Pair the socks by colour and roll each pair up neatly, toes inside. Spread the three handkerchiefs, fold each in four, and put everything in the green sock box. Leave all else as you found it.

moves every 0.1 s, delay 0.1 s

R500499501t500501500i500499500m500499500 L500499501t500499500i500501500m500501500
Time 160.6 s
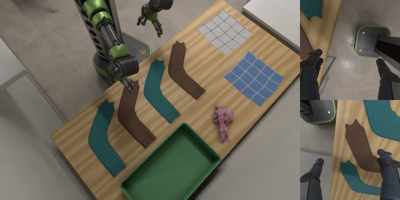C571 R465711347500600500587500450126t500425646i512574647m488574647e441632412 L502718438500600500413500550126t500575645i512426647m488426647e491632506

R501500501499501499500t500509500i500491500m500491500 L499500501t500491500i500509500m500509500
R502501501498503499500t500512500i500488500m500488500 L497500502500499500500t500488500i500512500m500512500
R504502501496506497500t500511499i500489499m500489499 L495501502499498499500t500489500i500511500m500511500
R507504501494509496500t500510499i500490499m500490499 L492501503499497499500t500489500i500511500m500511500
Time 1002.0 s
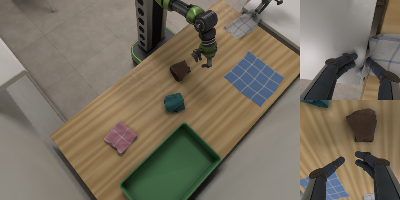C571 R571711379500600500449500586025t500479645i512520647m488520646e506664459 L682735491504600504426506433023t500548647i512509642m488506643e614657528

L501484501504500495500
L499487499504500496500t500467489m500506496
L496491497t500485494i500505497m500506497
Lt500504504i500488507m500489507
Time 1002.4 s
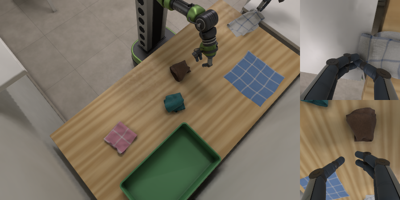C571 R571711379500600500449500586025t500479645i512520647m488520646e506664459 L683730491508599508427512433000t500516641i512512640m488511640e611658528

Lt500503504
Lt500501503i500485506m500486506
Lt500497501
Lt500496500i500499501m500499501
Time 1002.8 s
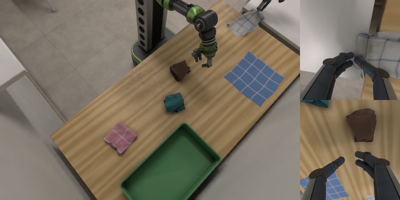C571 R571711378500600500449500586025t500479645i512520647m488520646e506664459 L682730490509599509427512433002t500518645i512500646m488499646e611659528

L499497500t500499500i500487500m500487500
L498490499499500501500
L497484497498500501500
L495482494497500502500
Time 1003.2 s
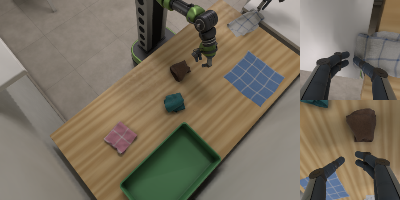C571 R571711379500600500449500586025t500479645i512520647m488520646e506664459 L682728490508599508427511433012t500516645i512487646m488487647e611659528

L491485490497500502500
L486491484497500503500
L480496478
L474498472498500503500
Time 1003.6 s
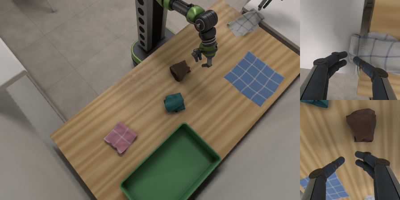C571 R571711379500600500449500586025t500479645i512520647m488520646e506664459 L679724486506600505426507433014t500516645i512485646m488485647e610659528

L470499469498500502500
L468499467497500502500
L468500467497500502500
L468501468
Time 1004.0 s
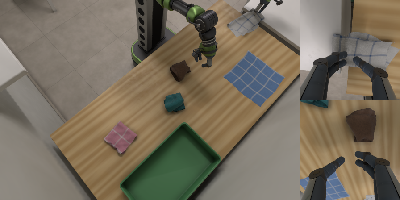C571 R571711378500600500449500586025t500479645i512520647m488520646e506664459 L669724475503600503426504433014t500516646i512485646m488485647e605660527

L469502468498500502500
L469506468
L470509469
L474513474499500501500
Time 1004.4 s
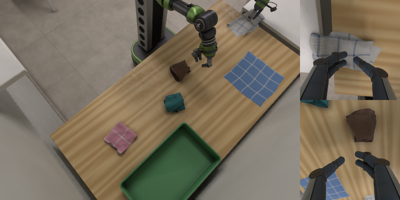C571 R571711378500600500449500586025t500479645i512520647m488520646e506664459 L658726463501600501426502433014t500516645i512485646m488485647e601661525

L479516480
L486522487498500501500
L492525493
L496526497
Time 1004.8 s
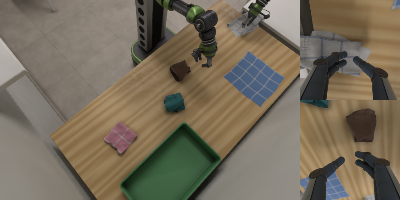C571 R571711378500600500449500586025t500479645i512520647m488520646e506664459 L652731457500600500426500433014t500516646i512485646m488485647e600661524

L498521499
L499513500
hold
L500501501
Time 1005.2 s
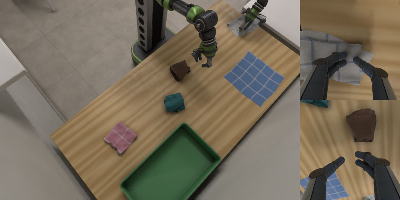C571 R571711378500600500449500586025t500479645i512520647m488520646e506664459 L651738457500600500426500433014t500516646i512485646m488485647e601661523

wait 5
L499500500
L499501501
hold
L499501501
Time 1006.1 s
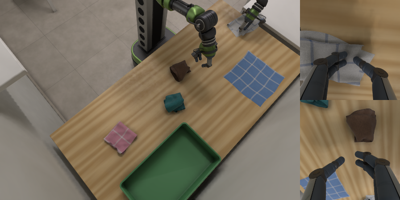C571 R571711378500600500449500586025t500479645i512520647m488520646e506664459 L651739457500600499426500433014t500516646i512485646m488485647e601661523

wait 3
L499500500
L497501498
L495501496
L493502495
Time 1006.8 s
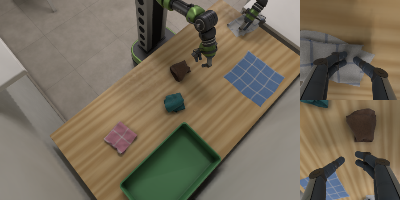C571 R571711378500600500449500586025t500479645i512520647m488520646e506664459 L651739456500600499426500433014t500516645i512485646m488485647e601660523

L492501494
L491501493
L491501493501501500500
L491501492
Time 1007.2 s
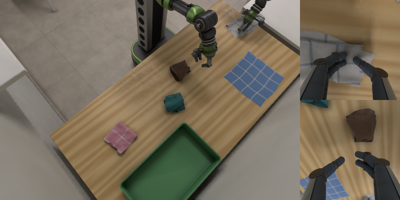C571 R571711379500600500449500586025t500479645i512520647m488520646e506664459 L649739455500600500426500433013t500515645i512485646m488485646e600661522

L490501492
L490501492
L490501493t500502501
L491501493
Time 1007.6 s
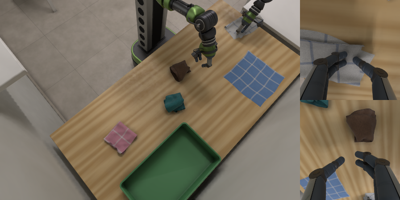C571 R571711378500600500449500586025t500479645i512520647m488520646e506664459 L646739451500600500426500433013t500515645i512485646m488485646e599660521

L492501494
L493501496
L495501498
L497501499t500503501
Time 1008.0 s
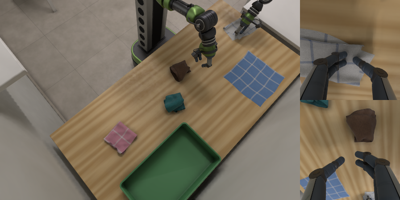C571 R571711378500600500449500586025t500479645i512520647m488520646e506664459 L644739449500600500426500433013t500515645i512485646m488485647e599660521

hold
Li500500501
hold
hold
L498501500
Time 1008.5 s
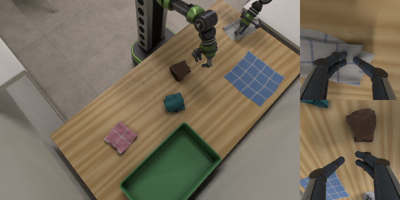C571 R571711378500600500449500586025t500479645i512520647m488520646e506664459 L643739449500600500426500433014t500516645i512485647m488485647e599660521

L496501498t500502501i500499500
L493501495
L490501492
L487501490
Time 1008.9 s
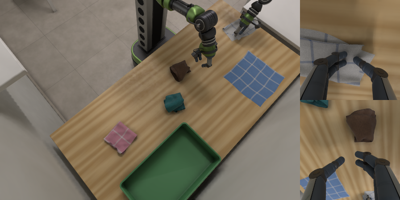C571 R571711378500600500449500586025t500479645i512520647m488520646e506664459 L642739448500600500426500433014t500516646i512485647m488485647e598661521

L485501488
L484501487
L484501486
L483501486
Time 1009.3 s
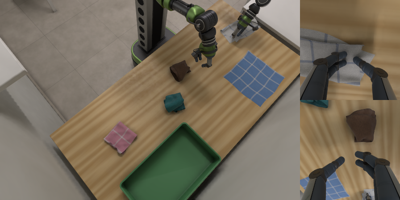C571 R571711378500600500449500586025t500479645i512520647m488520646e506664459 L638739444500600500426500433014t500516646i512485647m488485647e598660520

L483501486
L483501485i500501500
L484501486
L484501485
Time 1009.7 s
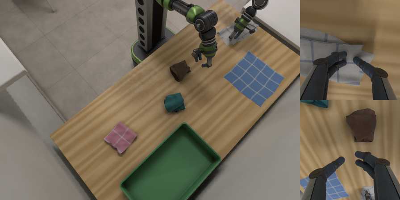C571 R571711378500600500449500586025t500479645i512520647m488520646e506664459 L633739439500600500426500433014t500516646i512485647m488485647e597660518

L484501486500499500500
L483500486
L483501486
L483501486
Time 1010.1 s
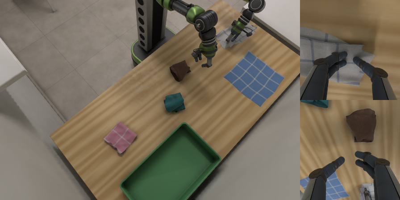C571 R571711378500600500449500586025t500479645i512520647m488520646e506664459 L627739434500600501426500432014t500516646i512485647m488485647e596660516

L483501486
L484501486
L485501487
L486501488499500500500
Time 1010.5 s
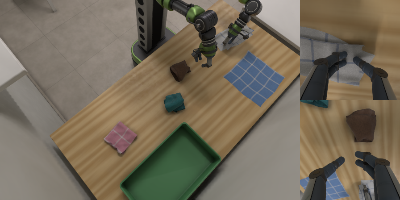C571 R571711378500600500449500586025t500479645i512520647m488520646e506664459 L622739429500600501426500432014t500516646i512485647m488485647e595659514

L488501490
L490501493
L494501496
Li500500499
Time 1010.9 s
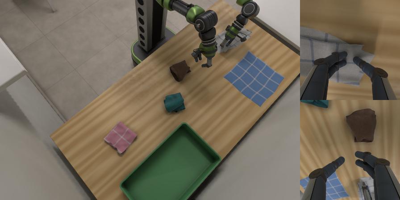C571 R571711378500600500449500586025t500479645i512520647m488520646e506664459 L618739426500600500426500432014t500516646i512485647m488485647e595659512

hold
hold
L500495501t500509500i500494500m500494500
L500489502t500510500
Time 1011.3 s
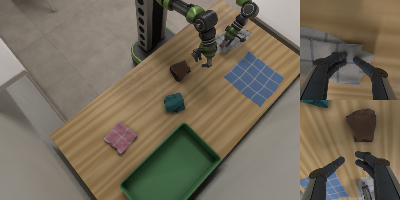C571 R571711378500600500449500586025t500479645i512520647m488520646e506664459 L618739425500600500426500432017t500518646i512484646m488484647e595659512

L501482502i500495501
L502477504500499500500t500501500
L504474506500497500500t500498500
L507474509500495500500t500497500
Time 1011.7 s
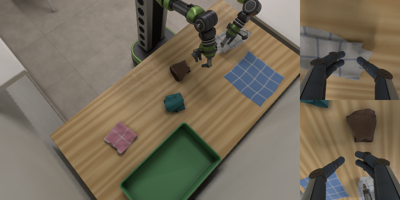C571 R571711378500600500449500586025t500479645i512520647m488520646e506664459 L618732426500600500427500432028t500524646i512480647m488479647e594660514

L510475513501494500500
L513477517501493500500
L517478520500493500500
L519481524500493500500
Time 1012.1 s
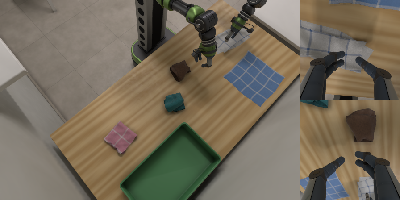C571 R571711378500600500449500586025t500479645i512520647m488520646e506664459 L623724431500600500433500426026t500522646i512479647m488479647e593661519

L522483526500493500500
L522486527500494500500
L520490523500495499500
L516493519500496499500
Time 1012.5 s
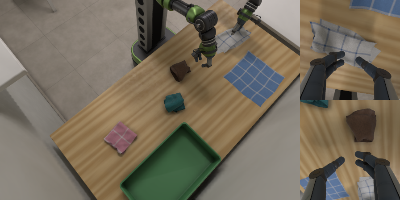C571 R571711378500600500449500586025t500479645i512520647m488520646e506664459 L629719438500600500438500422026t500522646i512479647m488479647e592662523

L509496512
hold
L501499502
hold
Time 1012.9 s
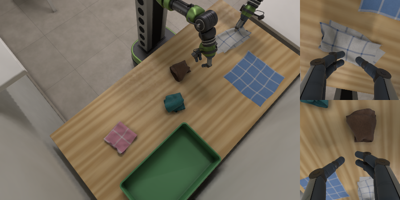C571 R571711378500600500449500586025t500479645i512520647m488520646e506664459 L633718442500600500440500420026t500522646i512479647m488479647e592662526

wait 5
R503500504t500502500i500498500m500499500 L503500503500497500500t500497499i500502499m500502499
R508501508t500508497i500494498m500494498 L506500505500494500500t500491497i500507498m500506498
R514502513t500502499i500498499m500498499 L511500508501489500500t500497499i500503499m500502499
R518503516501499500500t500508497i500493498m500493498 L514500510501486500500t500492497i500507498m500506498
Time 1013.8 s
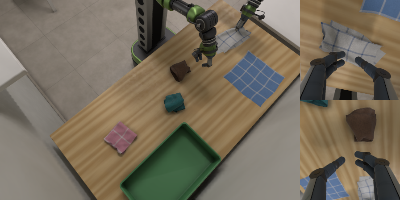C571 R572712380500600500449500586017t500483644i512517646m488517646e506664459 L634718443500600500443500418017t500517644i512483646m488482645e592662526

R522504519501499501500t500499501i500500501m500500501 L517501511501483500500t500501501i500500501m500499501
R525505521501499501500t500505499i500496499m500496499 L518501511501481500500t500495499i500504499m500504500
R526506523501499501500t500495502i500503501m500503501 L519502510501480500500t500502501i500499501m500498501
R527506523t500496502 L519502510501480499500t500504502i500497501m500499501
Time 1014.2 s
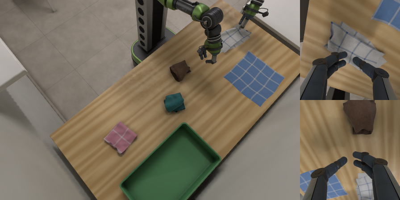C571 R579713385499600501449499586013t500485644i512515646m488515645e507664458 L639718446500600501458501409013t500515644i512485646m488484645e591663527

R527507523501499500500t500496502 L518503509501481499500
R527507522501499500500m500501501 L517503508501481499500
R527508523501498500500 L517503506501481499500
R528508523 L517503505501480499500
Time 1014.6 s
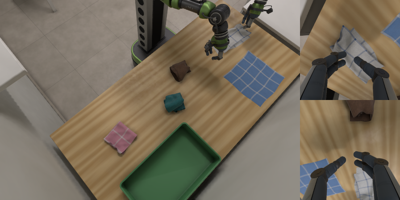C571 R588716393498600502448498585019t500481645i512517646m488517646e509664456 L646720448500600503480503402018t500518646i512483646m488483646e591663528

R530508524501498500500 L517503504501480500500
R531508525 L517503503501480500500
R533508526501498500500 L517504502501481500500
R535508528 L518505501501481499500
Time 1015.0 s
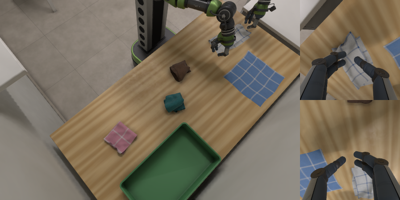C571 R599719400498600503446497584019t500481646i512517646m488517647e514663454 L652721450499600504504504400019t500519646i512483646m488483646e592663528

R536509528501498500500 L517506501500481499500
R535510527 L517507500500480499500
R532511524500498500500 L515509500500480500500
R528513522500498500500 L513511500501481500500
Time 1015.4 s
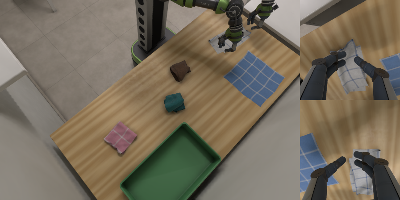C571 R611722409498600504444496583019t500481646i512517646m488517647e522662453 L658723450498600504526505404019t500519646i512483646m488483646e594662527

R522515518 L508513500501482500500
R516517514501499500500 L504514500501485500500
R509519509501499500500 L501517500500490500500
R504519505 L500518500500495499500
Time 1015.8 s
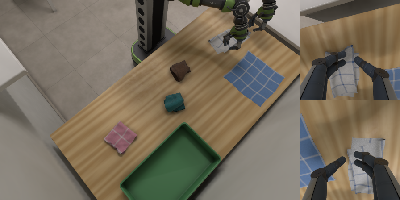C571 R620728416497600504443495582019t500481646i512517646m488517647e529661452 L662728450497600505548506412019t500519646i512483646m488483646e596662524

R501514502 L499514500
hold
hold
L499499501
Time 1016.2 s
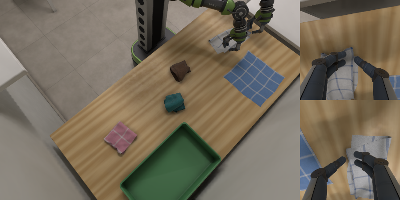C571 R621732417497600504442495582019t500481646i512517646m488517647e530660452 L662733450497600505550506414019t500519646i512483646m488483646e596662524

hold
hold
R499501500 L499501500
R499503500 L499503500
R499506500 L500506500
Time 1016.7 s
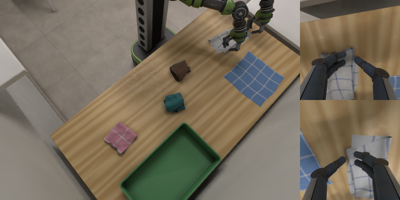C571 R621733417497600504442495582019t500481646i512517646m488517647e530660452 L662733450497600505550506414019t500519646i512483646m488483646e596662524

R499509500 L500508500
R499510501 L501510500
R499511501501500500500 L500510501
R499509501 L500508501499500500500
